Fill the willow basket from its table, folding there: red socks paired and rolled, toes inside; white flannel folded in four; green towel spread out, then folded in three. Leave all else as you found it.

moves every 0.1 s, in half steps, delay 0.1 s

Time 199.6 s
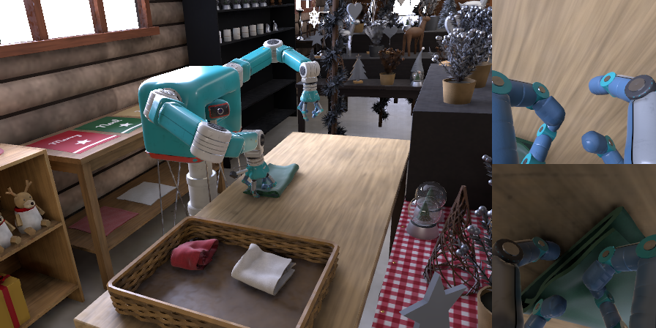C521 R503658589508598519540480589040t500474619i519500591m500528623r481500591e471584515 L565623702500600500569500572037t500527620i519500591m500477623r481500591e530553764

Rt500501499
Rt500502497
Rt500502499m500493501
R498506498t500506501
Rt500506506m500492500
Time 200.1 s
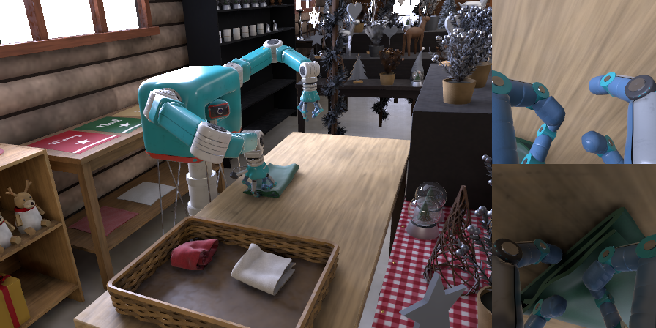C521 R503658589509598519539479590036t500478618i519500591m500527623r481500591e471585515 L566623702500600500569500572037t500527620i519500591m500477623r481500591e530554764

Rt500507505m500490499
Rt500510502m500490499
Rt500512500
Rt500515497m500489498
Rt500513496m500489498
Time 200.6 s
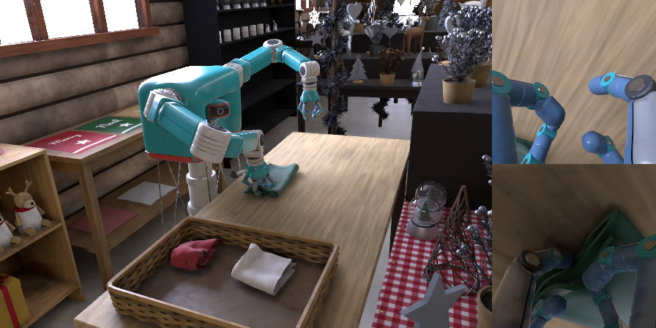C521 R503658589509598519539479590017t500494621i519500591m500525623r481500591e471585515 L566623702500600500569500572037t500527620i519500591m500477623r481500591e530554764

hold
hold
R500488502493502503500
R503468510491502505500
R507450519489500506500m500488497
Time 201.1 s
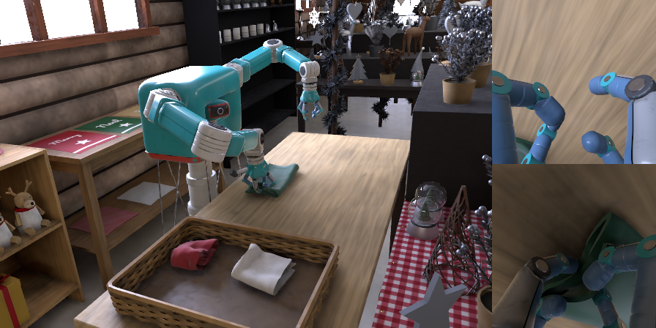C521 R504655590507598517540482590010t500498620i519500591m500521623r481500591e474583516 L566623702500600500569500572037t500527620i519500591m500477623r481500591e530554764

R507440521489500505500m500488496
R507438521489500505500m500488496
R507438521489500505500m500488496
R507438521489500505500m500488496
R507436521491500505500m500487495
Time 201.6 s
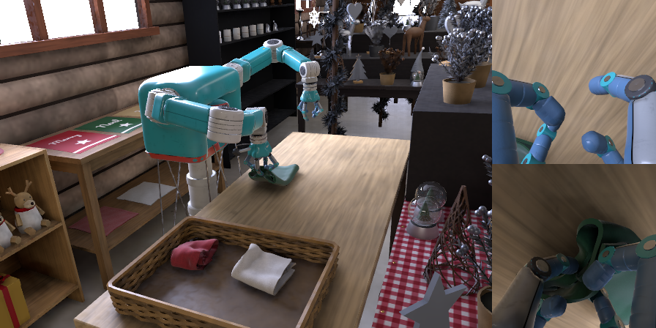C521 R506639595503600507541493591009t500496621i519500591m500518623r481500591e483572524 L566623702500600500569500572037t500527620i519500591m500477623r481500591e530554764

R507432523491500505500m500487495
R508428525492500503500m500487494
R510422526493500503500m500487494
R510414526m500487494
R510410528
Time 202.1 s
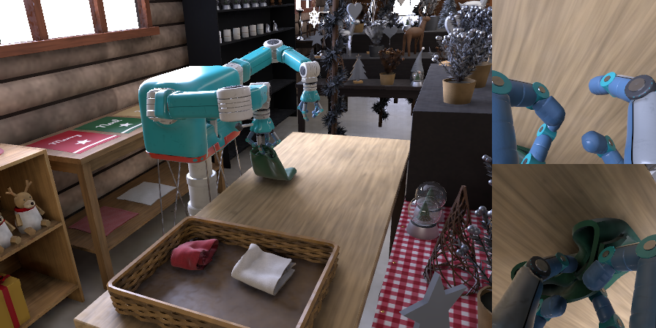C521 R509619602500600500541500591008t500495621i519500591m500517623r481500591e489559532 L566623702500600500569500572037t500527620i519500591m500477623r481500591e530554764

R510406530e508440531
R510404528m500487494
R510404528
R510404530
R508404525
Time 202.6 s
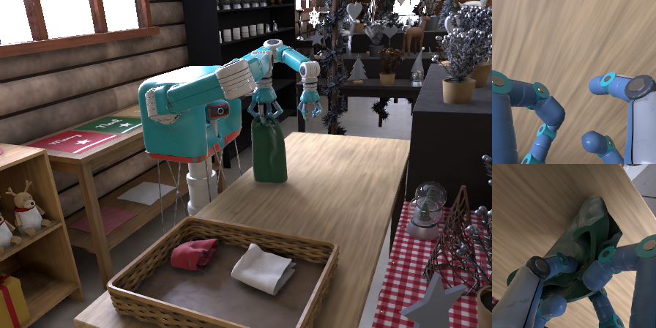C521 R512594609500600500541500591008t500495621i519500591m500517623r481500591e491544541 L566623702500600500569500572037t500527620i519500591m500477623r481500591e530554764

R508404513498504500500
R505408493496508499500
R499430453494516497500m500487494
R494458418493524495500e453476449
R490482398493526495500e445490433 L498496500
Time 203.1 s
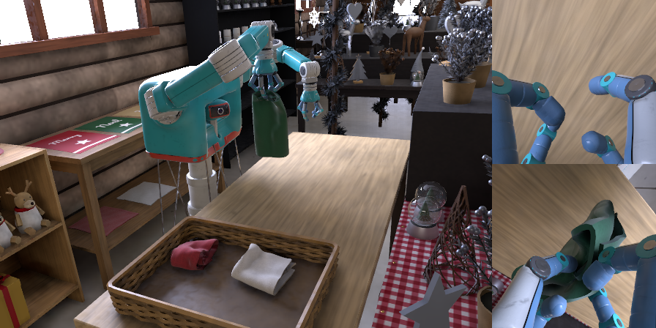C521 R513574602501600496551503586008t500495622i519500591m500516623r481500591e484534538 L566623702500600500569500572037t500527620i519500591m500477623r481500591e530554764

R487494393491528495500m500487494e441500431
R487500395491528495500e432494436
R487498395491526495500e424488441
R487496395493526495500m500487494e425494447
R487498395493526495500
